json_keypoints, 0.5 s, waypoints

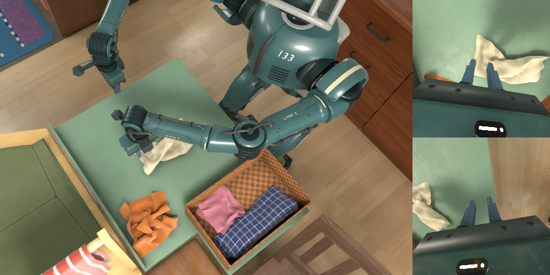R 518 -257 112, 0 0 -100, 0 -100 0, 25. L 558 -38 59, 0 0 -100, -100 0 0, 26. Base. Camera 734 437 1212, -28 -31 -91, -79 61 4
{"right": {"points": [518.3, -257.2, 231.6, 518.1, -234.7, 111.6, 517.9, -280.1, 111.7]}, "left": {"points": [558.4, -38.1, 179.1, 535.3, -37.9, 59.1, 581.0, -37.7, 59.0]}, "base": [0.0, 0.0, 0.000]}

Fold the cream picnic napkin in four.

{"right": {"points": [518.3, -257.3, 231.5, 518.0, -234.8, 111.5, 517.8, -280.1, 111.6]}, "left": {"points": [499.3, -38.3, 217.2, 480.0, -50.6, 97.2, 518.2, -25.5, 97.2]}}
